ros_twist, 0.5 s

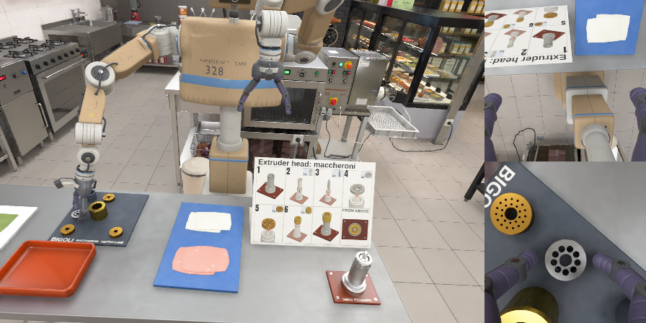R 460 -516 26, 21 -27 -94, -78 -62 0, 56, tips 0 -37 146, 0 36 147. L 394 116 436, 0 0 -100, 0 -100 0, 126, tips 0 75 146, 0 -74 147. Base. Camera 1235 48 766, -85 1 -53, -2 100 6

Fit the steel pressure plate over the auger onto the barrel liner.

right_twist: {linear: {x: 0.000, y: 0.000, z: 0.000}, angular: {x: 0.00, y: 0.00, z: 0.00}}
right_gripper: {position: 0.044}
right_thumb: {thumb_x: 0.000, thumb_y: 0.014, thumb_z: 0.000}
right_index: {index_x: 0.000, index_y: -0.014, index_z: 0.000}
left_twist: {linear: {x: 0.000, y: 0.000, z: 0.000}, angular: {x: 0.00, y: 0.00, z: 0.00}}
left_gripper: {position: 0.126}
left_thumb: {thumb_x: 0.000, thumb_y: 0.000, thumb_z: 0.000}
left_index: {index_x: 0.000, index_y: 0.000, index_z: 0.000}
cmd_vel: {linear: {x: 0.000, y: 0.000}, angular: {z: 0.000}}
